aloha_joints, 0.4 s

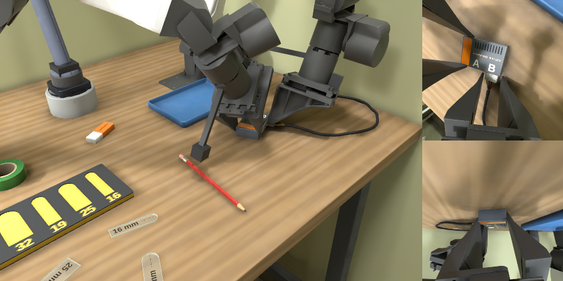R joints 54 46 68 36 61 -52, 344 177 820, -14 63 -76, -92 -36 -13, 45. L joints -5 21 108 54 67 18, 352 244 820, -3 -39 -92, -39 85 -35, 30. Camera 765 -277 1205, -63 55 -55, 67 74 -3
[-0.079, 0.368, 1.888, 0.949, 1.169, 0.308, 0.40, 0.940, 0.804, 1.190, 0.633, 1.067, -0.915, 0.60]

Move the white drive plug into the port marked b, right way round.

[-0.079, 0.368, 1.888, 0.949, 1.169, 0.308, 0.40, 0.940, 0.806, 1.189, 0.645, 1.067, -0.915, 0.75]
